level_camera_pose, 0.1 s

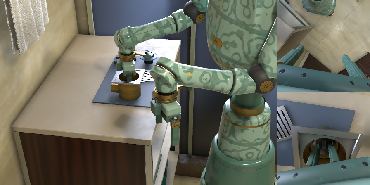R -79 995 1583, 0 100 1, 15 1 -99, 23. L 50 884 1133, 0 100 0, 36 0 -93, 110. Base. Camera 1048, -2 55 84, 100 4 0
R480749646500600501515501401023 L513721533500600500536500407110 B500500500

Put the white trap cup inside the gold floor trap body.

R480749646500600500515500401026
